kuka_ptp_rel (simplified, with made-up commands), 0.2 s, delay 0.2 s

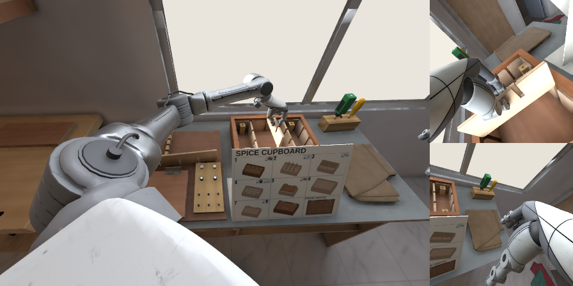R joints 67 53 -44 129 58 -104 77, 605 -153 407, 0 0 -100, 100 0 0, 104, tips 9 -10 133, 25 112 135, 7 113 135, -11 113 131. L joints 50 45 -42 78 82 -55 -24, 767 233 158, 5 -11 -99, -61 78 -12, 2, tips 17 -42 133, 25 -61 135, 7 -59 135, -11 -46 60. Torso joints 805. Base. Head 41 48. Camera 117 52 701, 50 44 -75, 65 -76 0

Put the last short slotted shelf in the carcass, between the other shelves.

L: PTP_REL {A1 -0.12, A2 -0.30, A3 -0.05, A4 -0.53, A5 0.00, A6 0.23, A7 -0.47}
L: GRIP(0.0)
